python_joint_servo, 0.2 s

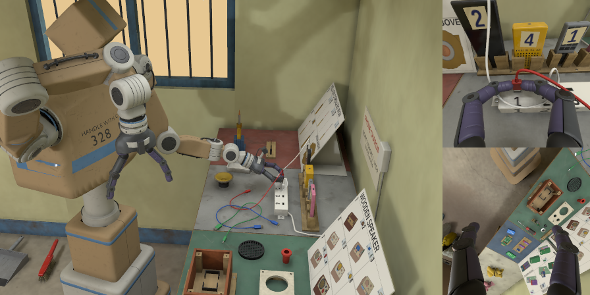R joints 145 31 -116 107 -84 45 107, 342 -260 1251, 0 0 -100, 64 77 0, 126, tips 0 -74 146, 0 74 147. L joints 12 3 41 65 -22 -14 79, 518 510 858, 88 24 -42, 26 -97 0, 11, tips 0 15 130, 0 -12 131. Torso joints 613. Base. Camera 858 -1056 1854, -32 82 -48, 93 36 -1
right.servo_j([2.525, 0.546, -2.016, 1.863, -1.462, 0.778, 1.873])
right.gripper.move(0.126)
right.move_thumb(0.000, -0.074, 0.146)
right.move_index(0.000, 0.074, 0.147)
left.servo_j([0.207, 0.059, 0.723, 1.131, -0.380, -0.237, 1.377])
left.gripper.move(0.011)
left.move_thumb(0.000, 0.015, 0.130)
left.move_index(0.000, -0.012, 0.131)
torso.move(0.613)
base.move(0.000, 0.000, 0.000)

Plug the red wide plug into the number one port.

left.servo_j([0.213, 0.063, 0.720, 1.103, -0.376, -0.217, 1.369])
left.gripper.move(0.000)
left.move_thumb(0.000, 0.008, 0.127)
left.move_index(0.000, 0.000, 0.124)
